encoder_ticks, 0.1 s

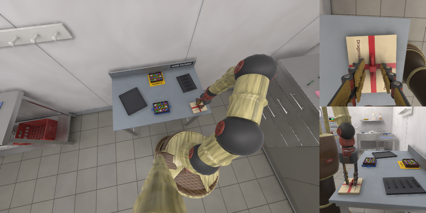R joints 9 23 48 93 -1 17 52, 495 -78 41, -1 0 -100, -87 -49 1, 35. Torso joints 414. Base. Camera 34 204 999, 35 9 -93, 24 -97 0
2156,2311,2591,3103,2041,2239,2640,35,414,0,0,2048

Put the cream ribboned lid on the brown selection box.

2156,2312,2591,3102,2041,2238,2640,12,414,0,0,2048
